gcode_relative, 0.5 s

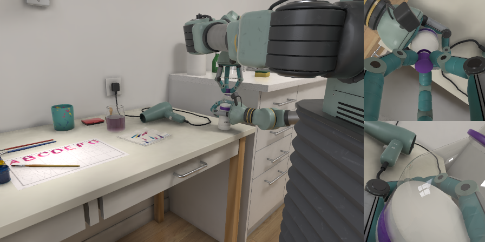R 684 259 71, 63 78 0, 78 -63 0, 0, tips 0 -6 141, 5 2 141, -4 3 140. L 632 215 164, 0 0 -100, -46 89 0, 18, tips 0 16 146, 14 -9 146, -15 -7 147. Camera -363 404 309, 96 -1 -27, -1 -100 1

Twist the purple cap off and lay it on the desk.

T1 G91 G1 X0.0 Y-0.1 Z0.0 A0.0 B0.0 C0.0 S46.4
T2 G91 G1 X-0.7 Y-0.2 Z5.2 A0.0 B0.0 C22.7 S2.5
T2 M100 (index) 1.6 1.2 -0.2
T2 M100 (middle) 1.4 -2.5 -0.7
